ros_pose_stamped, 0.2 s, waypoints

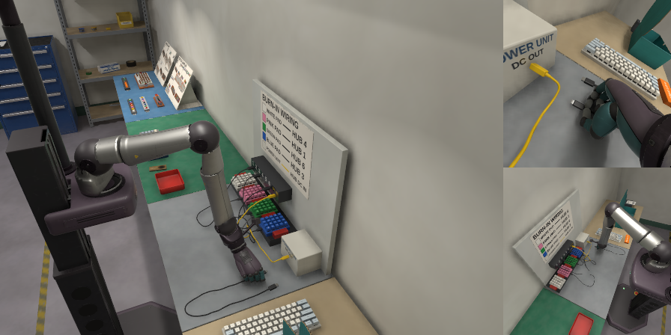R 496 -260 796, 24 3 -97, 12 -99 0, 0, tips 18 37 106, 19 52 108, 6 44 64, -10 41 57, -21 40 52. Base. Camera 150 -1076 1838, 31 78 -54, 92 -38 -2
pose: {position: {x: 0.4958, y: -0.2602, z: 0.7958}, orientation: {x: -0.991, y: -0.058, z: -0.122, w: 0.008}}
gripper: {position: 0.0000}
thumb: {thumb_x: 0.0179, thumb_y: 0.0373, thumb_z: 0.1060}
index: {index_x: 0.0191, index_y: 0.0521, index_z: 0.1076}
middle: {middle_x: 0.0065, middle_y: 0.0439, middle_z: 0.0639}
ring: {ring_x: -0.0096, ring_y: 0.0409, ring_z: 0.0571}
little: {little_x: -0.0215, little_y: 0.0405, little_z: 0.0518}
base: {forward: 0.0000, left: 0.0000, turn_left: 0.000}

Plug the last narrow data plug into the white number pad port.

pose: {position: {x: 0.4966, y: -0.2597, z: 0.8249}, orientation: {x: -0.991, y: -0.058, z: -0.121, w: 0.009}}
thumb: {thumb_x: 0.0192, thumb_y: 0.0509, thumb_z: 0.0987}
index: {index_x: 0.0220, index_y: 0.0394, index_z: 0.0997}
middle: {middle_x: 0.0065, middle_y: 0.0443, middle_z: 0.0627}
ring: {ring_x: -0.0102, ring_y: 0.0415, ring_z: 0.0565}
little: {little_x: -0.0212, little_y: 0.0405, little_z: 0.0518}
base: {forward: -0.0002, left: 0.0001, turn_left: 0.000}
